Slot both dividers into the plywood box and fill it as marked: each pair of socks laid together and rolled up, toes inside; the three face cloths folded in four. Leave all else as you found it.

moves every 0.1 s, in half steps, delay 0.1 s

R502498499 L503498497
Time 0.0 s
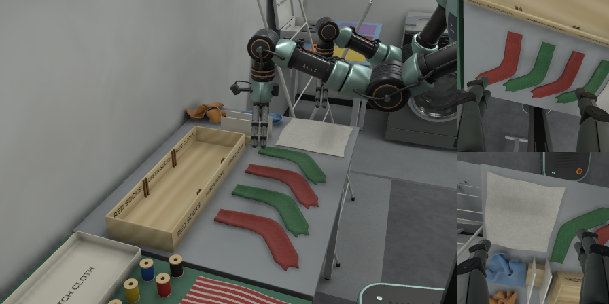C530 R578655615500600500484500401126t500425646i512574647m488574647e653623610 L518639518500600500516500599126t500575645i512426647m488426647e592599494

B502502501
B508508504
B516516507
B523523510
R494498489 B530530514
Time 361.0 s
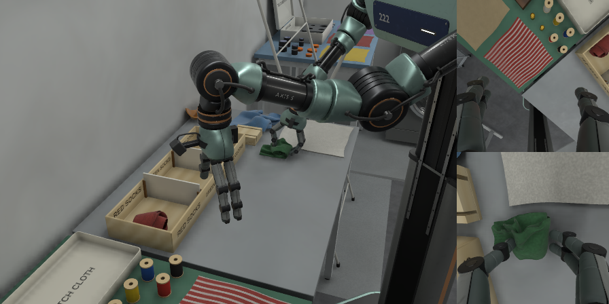C530 R545694591472595511589530466051t500466646i512533647m488533647e611582611 L489624423500600500463500593126t500575645i512426647m488426647e565584440

R502502499508500522500
R501500502507500515500t500504499i500497499m500497499
R500500500505500509500t500508499i500494499m500494499
R498500501504500507500t500509498i500493499m500493499
R497498503504500507500t500508498i500493499m500493499
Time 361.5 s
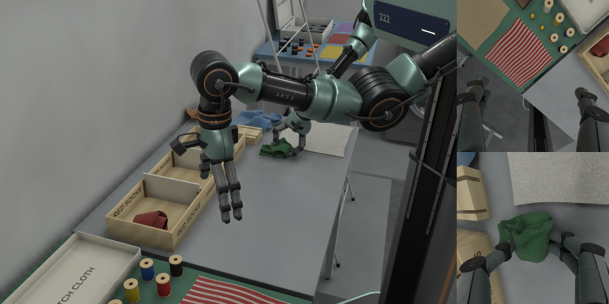C530 R544694591460590515584543467041t500471645i512529646m488529646e617583606 L489624423500600500463500593126t500575645i512426647m488426647e565584440

R498496501502500506500t500507499i500494499m500493499
R497498500501500504500t500505499i500494499
R498498501501500504500t500505500i500495500m500495500
R498496501502500506500t500504500i500495500m500496500
R500496500502500506500t500504500i500496500m500496500
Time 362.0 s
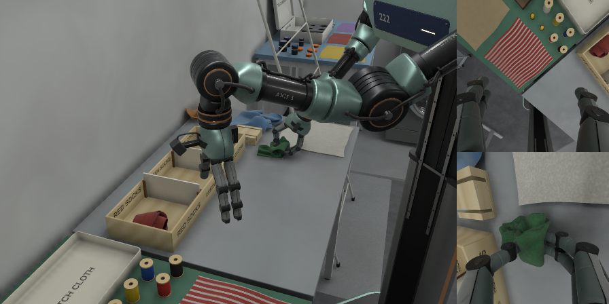C530 R543694592455588517582548468023t500481643i512520645m488520645e618584605 L489624423500600500463500593126t500575645i512426647m488426647e565584440

R500496500t500504499i500496499m500496499
R500498500503500503500t500504499i500496499m500496499
R500498500i500496500m500496500
R500498500t500503500m500497500
Rt500503500i500497500m500497500
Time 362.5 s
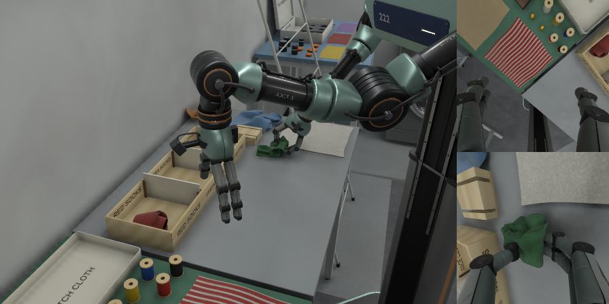C530 R542694592453587518581550469015t500484643i512516645m488516645e619585604 L489624423500600500463500593126t500575645i512426647m488426647e565584440

Ri500496499m500497499
Rt500504499m500496499
Ri500496499
Rt500504499
hold
R502496499
R502494499496500495500t500504499i500496499m500497500
R502490499495500488500
R500486497493500479500
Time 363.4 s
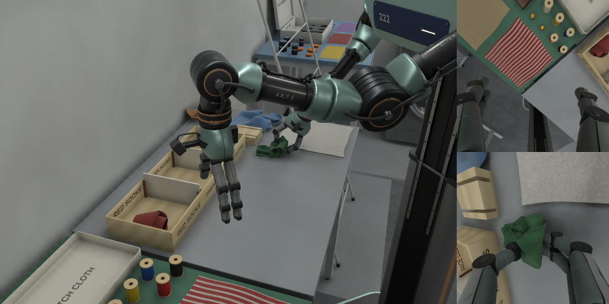C530 R542693592455587517581549468011t500486643i512515645m488514645e618584605 L490624423500600500463500593126t500575645i512426647m488426647e565584440

R500484497490500472500t500504499i500495499m500496499
R502484496486500467500
R501484494486500467500t500505499
R499486493487500469500m500496499
R501488494487500469500i500495499
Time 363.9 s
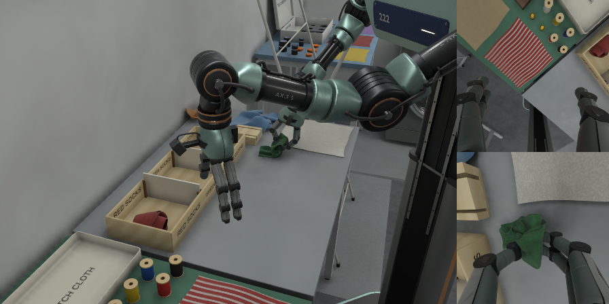C530 R542690591478597509591524465010t500487644i512514646m488513646e605578615 L489624423500600500463500593126t500575645i512426647m488426647e565584440

R500488497489500468500m500495499
R499490496489500468500t500504499m500496499
R499492496487500469500t500503499i500496499
R499492496487500469500t500502500m500498499
R499494496489500471500t500501500i500497499
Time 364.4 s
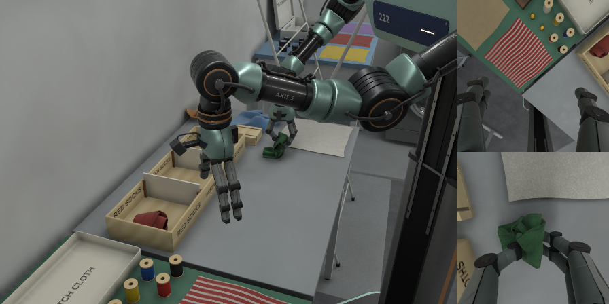C530 R542688590510599496593490464010t500487644i512514647m488513646e590578618 L489624423500600500463500593126t500575645i512426647m488426647e565584440

R499496496489500471500t500500501i500498499m500499500
R502498496489502471500
R499500496487502469500i500498500m500499500
R499502496489500468500
R499504496488500466500
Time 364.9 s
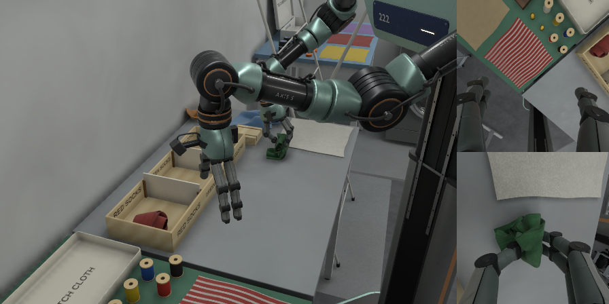C530 R542688589535593486586463466012t500485646i512514647m488514647e584586613 L489624423500600500463500593126t500575645i512426647m488426647e565584440

R500506497488500466500
R500506497487502469500
R502506496490502472500
R502504496492500478500t500501500
R500502497494500484500
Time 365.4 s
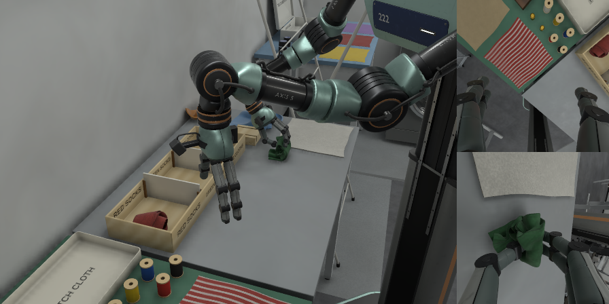C530 R542689588562575475569433472012t500486646i512514647m488514647e570599597 L489624423500600500463500593126t500575645i512426647m488426647e565584440

R502502499497500490500
hold
hold
hold
hold
